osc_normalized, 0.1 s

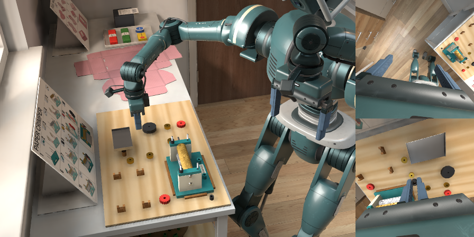R 417 -398 149, 0 0 -100, -50 -86 0, 13. L 405 217 478, 0 0 -100, 0 -100 0, 110. Base. Camera 1103 657 1065, -51 -63 -58, -75 66 -4

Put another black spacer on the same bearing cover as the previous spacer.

[-0.093, 0.121, 0.013, 0.000, 0.000, 0.000, 0.88, 0.000, 0.000, 0.000, 0.000, 0.000, 0.000, -1.00, 0.000, 0.000, 0.000]
